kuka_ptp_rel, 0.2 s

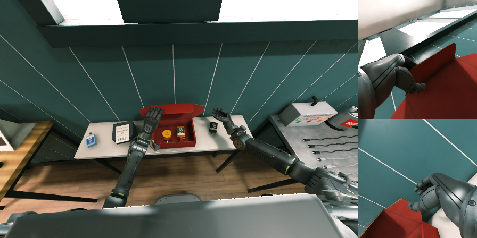R joints 14 54 -50 90 61 31 89, 535 -229 982, 46 87 15, 89 -46 -8, 30, tips 13 18 105, 18 60 106, 3 61 105, -10 61 102, -23 62 92. L joints -3 7 -14 93 -24 39 20, 514 61 1022, 89 -44 -8, 3 23 -97, 34, tips 12 -18 105, 17 -66 105, 4 -62 105, -10 -61 102, -23 -63 91. Torso joints 830. Base. Head -4 53. Camera 127 -6 1491, 60 -4 -80, -6 -100 0

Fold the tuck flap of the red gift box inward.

R: PTP_REL {A1 0.05, A2 -0.03, A3 -0.06, A4 -0.10, A5 -0.06, A6 0.03, A7 0.08}
R: GRIP(29.7)
L: PTP_REL {A1 -3.98, A2 3.51, A3 -0.16, A4 5.93, A5 5.31, A6 -3.31, A7 3.63}
L: GRIP(29.9)
L: SET_index({index_x 0.0, index_y 1.7, index_z 0.6})
L: SET_middle({middle_x 0.3, middle_y 0.9, middle_z 0.1})
